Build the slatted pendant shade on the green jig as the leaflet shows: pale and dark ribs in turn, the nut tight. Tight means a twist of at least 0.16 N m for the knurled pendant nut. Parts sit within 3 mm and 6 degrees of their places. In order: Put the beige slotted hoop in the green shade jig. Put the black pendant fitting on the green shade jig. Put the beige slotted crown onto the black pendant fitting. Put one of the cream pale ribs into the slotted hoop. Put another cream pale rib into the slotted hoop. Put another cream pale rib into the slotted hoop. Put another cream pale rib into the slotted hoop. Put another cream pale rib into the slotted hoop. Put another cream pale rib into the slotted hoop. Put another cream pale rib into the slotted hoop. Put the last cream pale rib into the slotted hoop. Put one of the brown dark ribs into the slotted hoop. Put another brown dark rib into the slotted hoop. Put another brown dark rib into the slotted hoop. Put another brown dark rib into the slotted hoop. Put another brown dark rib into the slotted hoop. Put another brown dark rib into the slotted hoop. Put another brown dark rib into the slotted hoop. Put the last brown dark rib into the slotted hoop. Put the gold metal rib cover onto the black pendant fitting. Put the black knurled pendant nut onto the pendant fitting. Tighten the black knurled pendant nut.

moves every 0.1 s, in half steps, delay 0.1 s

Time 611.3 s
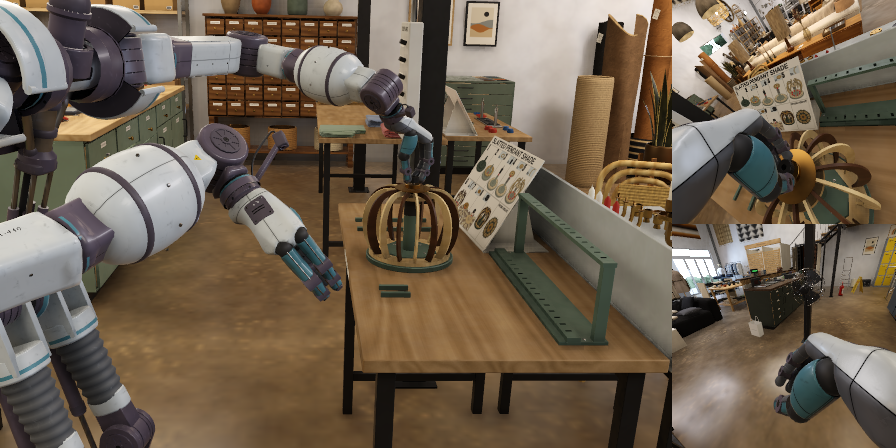C517 R495599487557581514523500403015t521540654i533575655m509575655e389577418 L553601685498600502414500449020t522462653i534422655m509422654e434529733

L500500500495586498500
L500500500495576498500
L499500498495570498500
L499500498496568500500
L500500500497564499500
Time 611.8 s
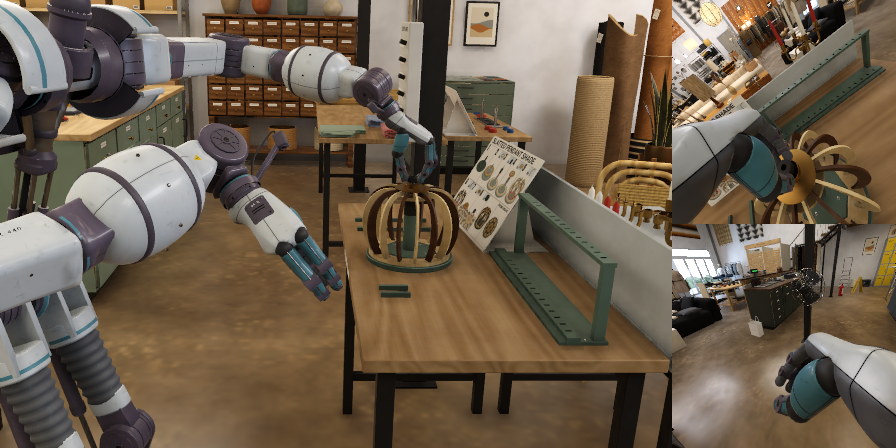C517 R495599487557581514523500403015t521540654i533575655m509575655e389577418 L552601685499600501401499517019t521462653i534423655m509422654e424530737

L500500500497562499500
L500500500498564501500
L502500499498566501500e528492490
L502500499498566501500
L502498499498568501500
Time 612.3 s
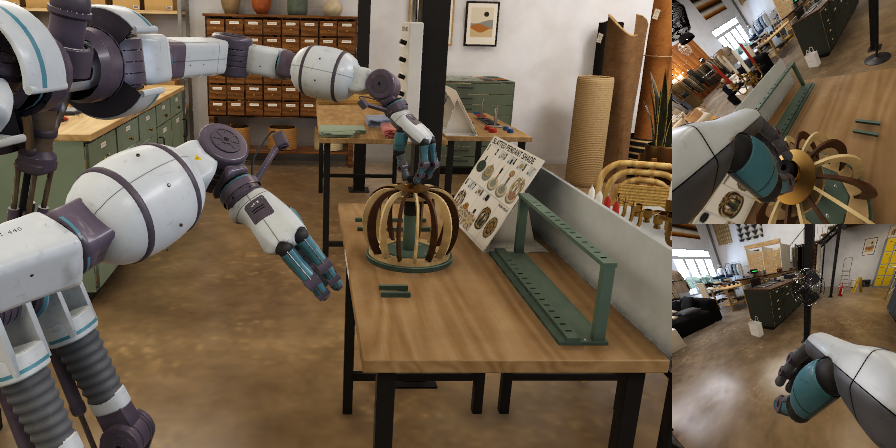C517 R495599487557581513523500403015t521540654i533575655m509575655e390577418 L553601685501600501427500569020t522463653i534423655m509423654e429529735

L500500500498572501500
L499500498500580500500
L499500498501588502500e582498455
L501500497502598504500
L502498499502606504500
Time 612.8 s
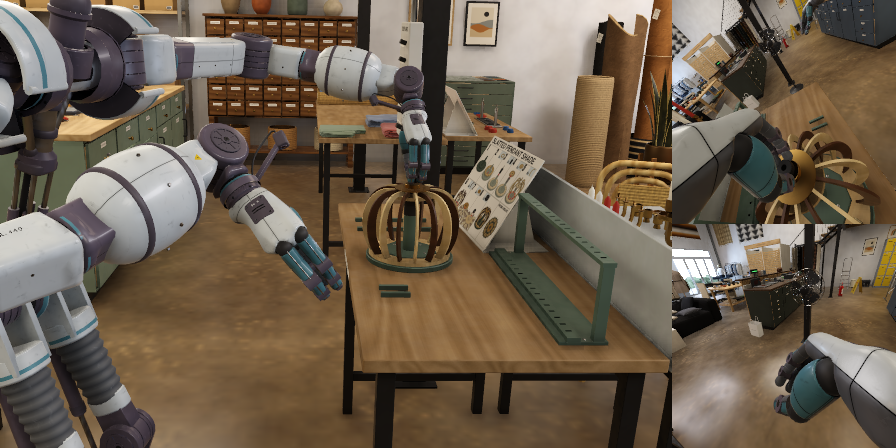C517 R495599487557581513523500403015t521540654i533575655m509575655e390577418 L553601685502600500494500600020t522463653i534423655m509423654e446529725

L502500499502610504500e610502417
L501500497502612504500
L501498497504614503500e590494414
L499498498505612502500
L499498498505600502500e557488441
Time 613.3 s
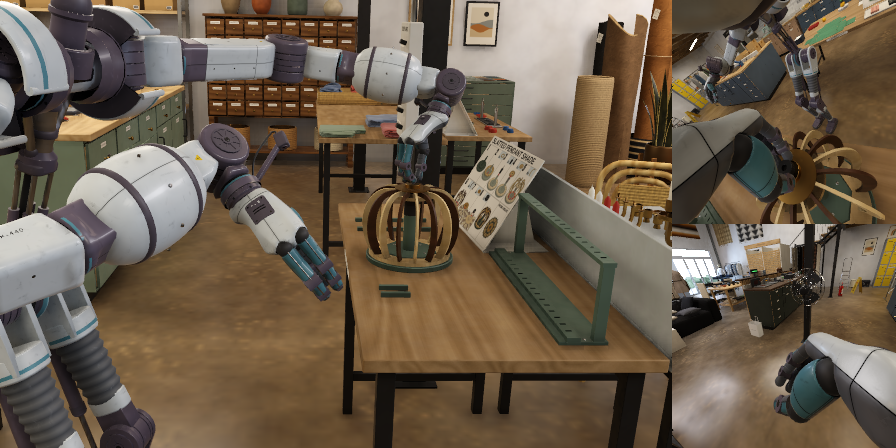C517 R495599487557581513523500403015t521540654i533575655m509575655e390577418 L553601685502600497582500557020t522463653i534423655m509423654e469529706

L499498498506584503500
L500498500506552503500
hold
hold
hold
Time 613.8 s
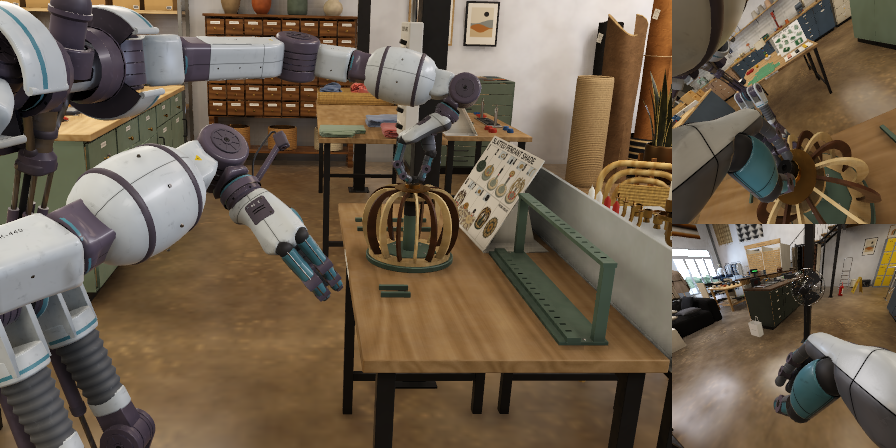C517 R495599487557581513523500403015t521540654i533575655m509575655e390577418 L553601685500600499598500521020t523463653i534423655m509423654e474528701

Lt499489497i499507498
Lt499491498i499505498m500502499
Lt500497499i500502499m500501499
Lt501500500i500499500m500499500
Lt500501500
Lt500501500i500499500m500499500
Lt500501500i500499500m500499500
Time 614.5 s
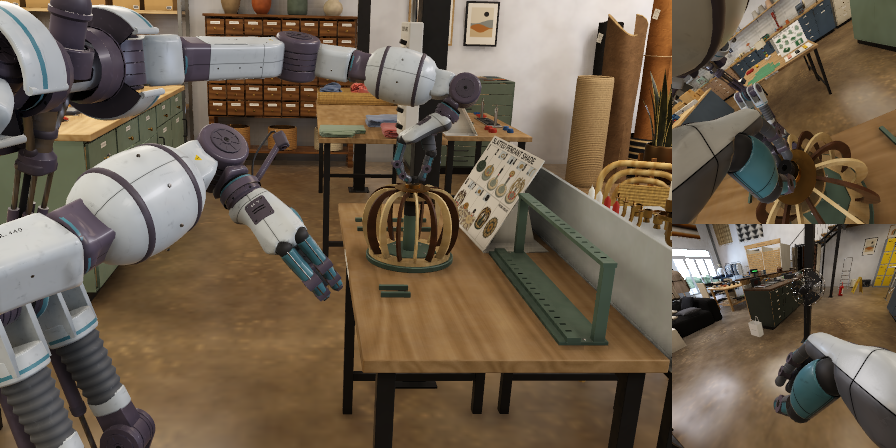C517 R495599487557581513523500403015t521540654i533575655m509575655e390577418 L553601685500600500598500521024t522465653i534421655m509421654e474528700

Lt500502500i500497500m500497500
Lt500504500i500497500m500496500
Lt500503500m500497500
Lt500501500i500497500m500498500
L500500500500496500500
L500500500499472498500t499499500i499499500m500499500
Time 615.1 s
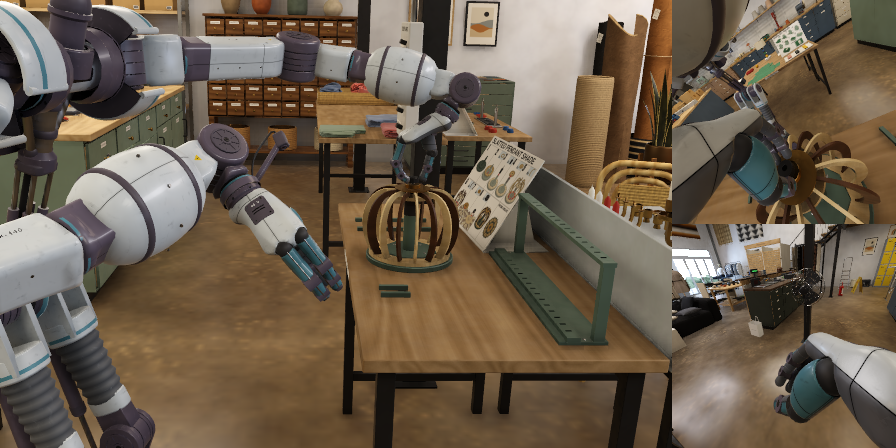C517 R495599487557581513523500403015t521540654i533575655m509575655e390577418 L553601685500600500598500521031t522468653i534417655m509417654e474528700

L498500501499440498500e481504524
L497500504500414500500
L497498504500398500500
L499500503497390499500e425504573
L499500503496386497500
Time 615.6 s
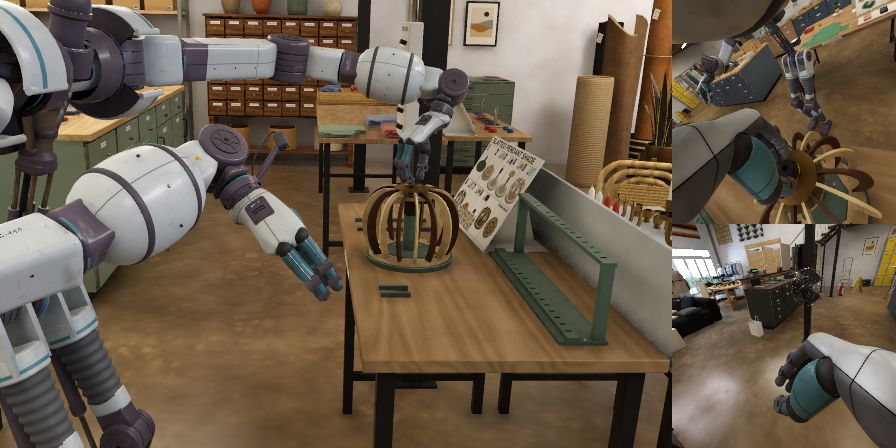C517 R495599487557581514523500403015t521540654i533575655m509575655e390577418 L553601685500600502563499577031t521468653i533417655m509417654e468529708

L498498501496386497500
L496498500496388497500e392496582
L496496500496396497500
L497496499496404497500
L497500499498414496500
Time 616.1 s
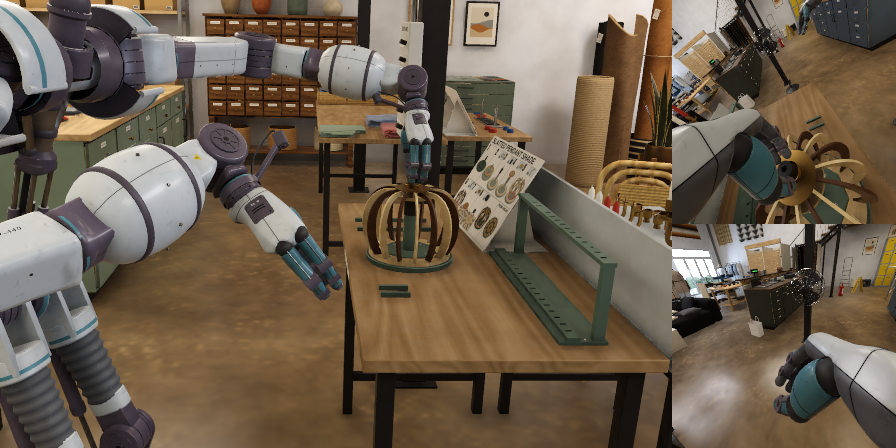C517 R495599487557581514523500403015t521540654i533575655m509575655e389577418 L553601685499600502470498595031t521467653i533417655m509417654e444528727

L499500498497422495500
L500500500498428496500
L498500501499432498500
L499500498501436497500
L499500498501438497500
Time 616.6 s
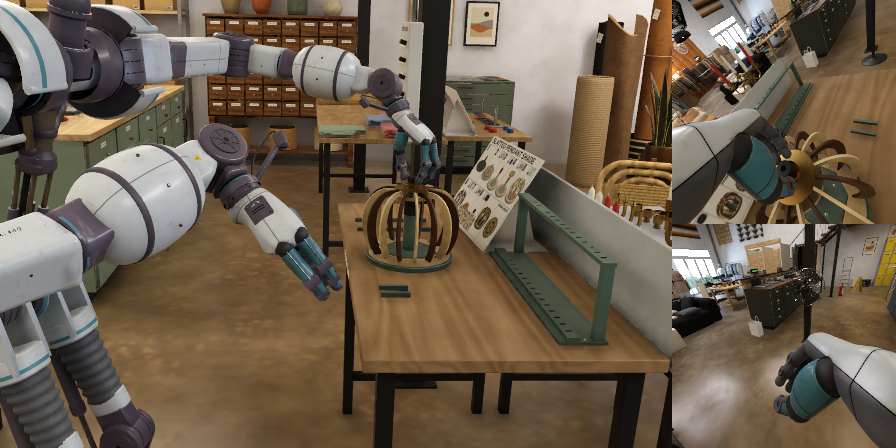C517 R495599487557581514523500403015t521540654i533575655m509575655e389577418 L553601685499600501414498551031t521467653i533417655m509417654e426529736

L499498498501438497500
L500498500501436497500
L500500500501434497500
L502500499501434497500
L502500499502430499500e525492491
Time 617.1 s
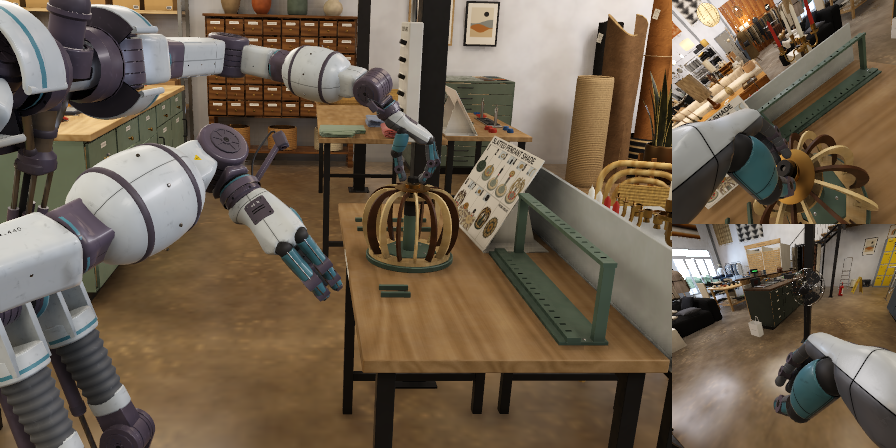C517 R495599487557581513523500403015t521540654i533575655m509575655e390577418 L552601685499600500400499500031t521467653i533417655m509417654e424529737

L502500499502422499500
L502498499503412501500
L502498499503404501500
L502500499504396500500e593486449
L502502499505390502500
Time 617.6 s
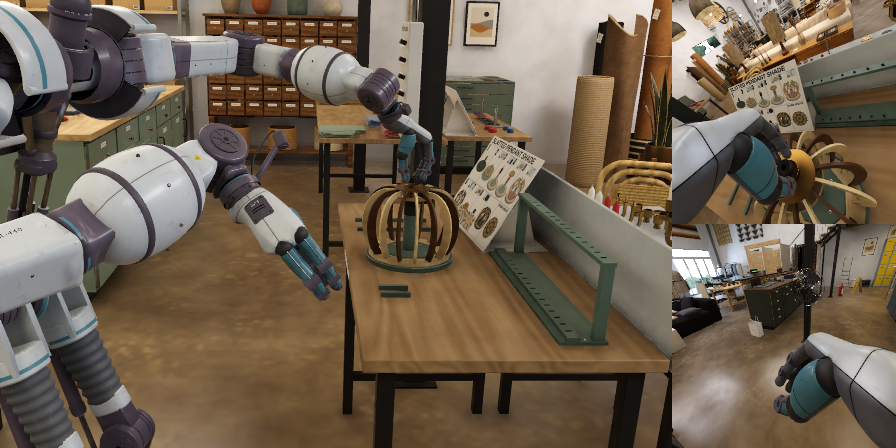C517 R495599487557581513523500403015t521540654i533575655m509575655e390577418 L553601685500600498428499430031t521467653i533417655m509417654e435528732

L502498499504388503500e604488432
L502502499503386505500
L503498501505388504500e591500428
L502498499504398503500
L500498500504412503500
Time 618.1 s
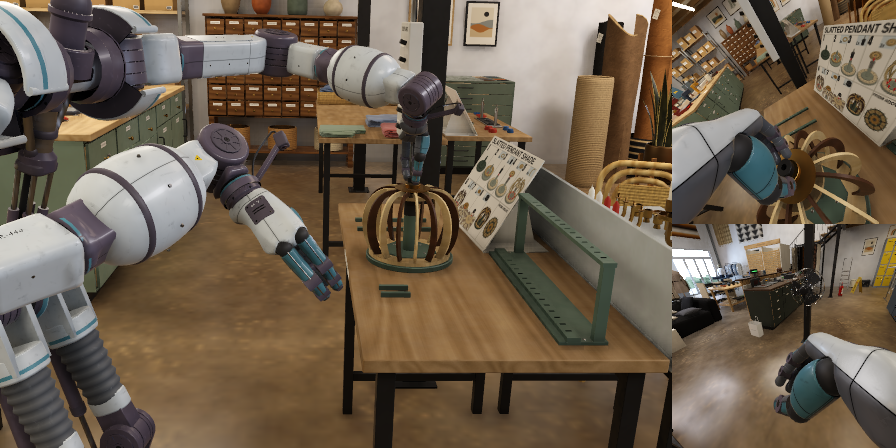C517 R495599487557581513523500403015t521540654i533575655m509575655e390577418 L553601685501600499529498404031t521467653i533417655m509417654e462527713

L498500501502442504500
L500500500502474504500
hold
L500500500
Lt500499500i500501500
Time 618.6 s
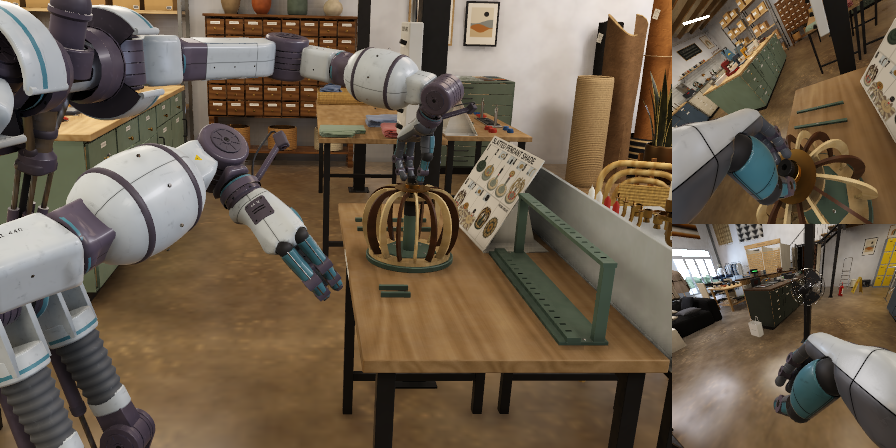C517 R495599487557581513523500403015t521540654i533575655m509575655e390577418 L553601685500600500553500415031t521467653i533417655m509417654e467528708

Lt500496500i500504500m500503500
Lt500495500i500505500m500504500
Li500505500m500504500
Lt500501500i500506500m500504500
Li500500499m500504501
Lm500504500
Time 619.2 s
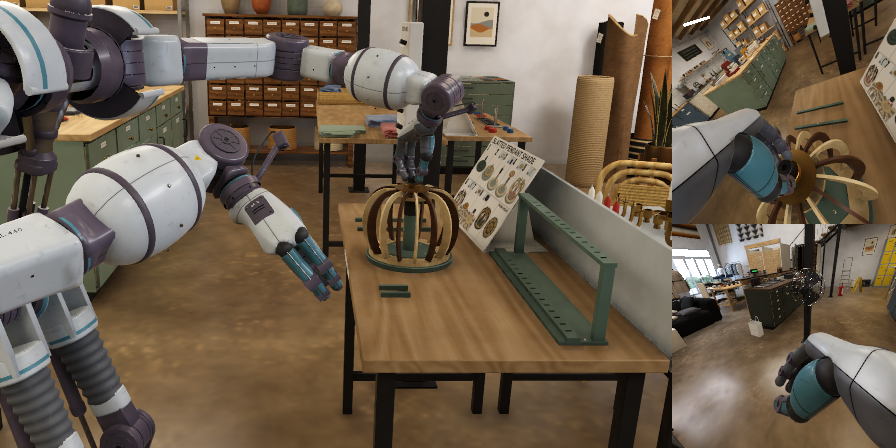C517 R495599487557581513523500403015t521540654i533575655m509575655e390577418 L553601685500600500553500415023t521465653i534422655m509422654e467528708

Lt500498500i500503500m500500499
Lt500494499i500506500m500501499
Lt500493499m500502499
Lm500503499
L500500500500522500500t501493498i499505498e489490510
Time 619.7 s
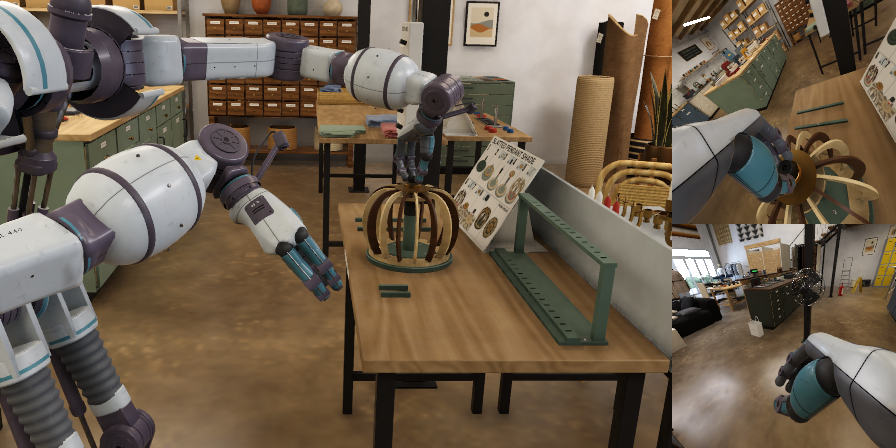C517 R495599487557581513523500403015t521540654i533575655m509575655e390577418 L553601685500600500553500415021t521464653i534423655m509423654e467528708

L500500500500554500500t501492498i499506498m500504499
L499500498499584498500t501492498
L497500499497600499500t501491498i499507498m500505498e434490559
L497500499497608499500t501490497
L499500498499612498500i498508498
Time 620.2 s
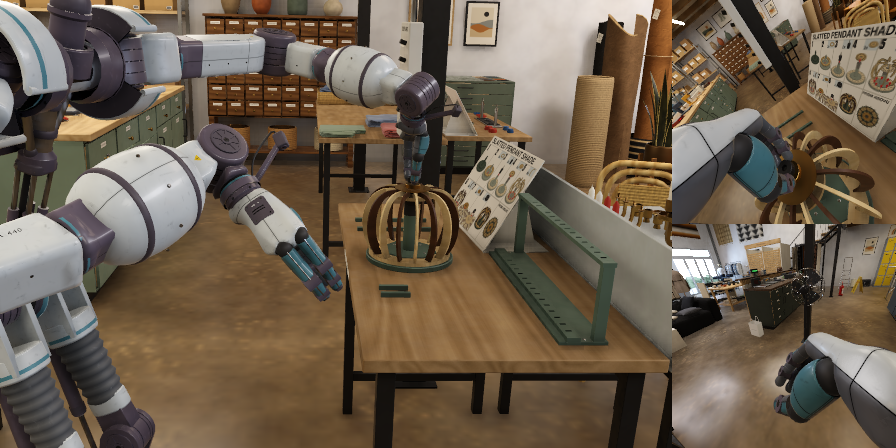C517 R495599487557581514523500403015t521540654i533575655m509575655e390577418 L553601685499600500482500402020t521463653i534423655m509423654e454526720

L499500498499612498500
L497500499497612499500e399506562
L497500499496606497500
L496498497496596497500
L497498499495588498500
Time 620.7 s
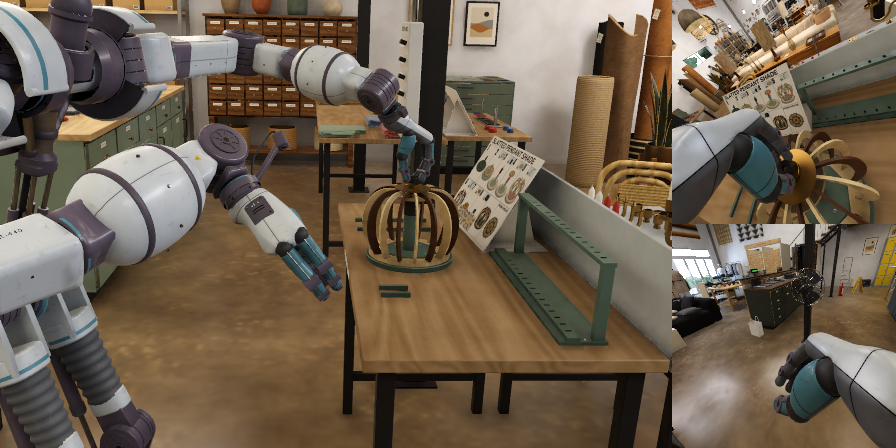C517 R495599487557581514523500403015t521540654i533575655m509575655e390578418 L553601685499600502408500460020t521463653i534423655m509423654e432528734

L499500498495578498500
L499500498495570498500
L499500498496568500500
L498500501496566500500
L500498500497562499500
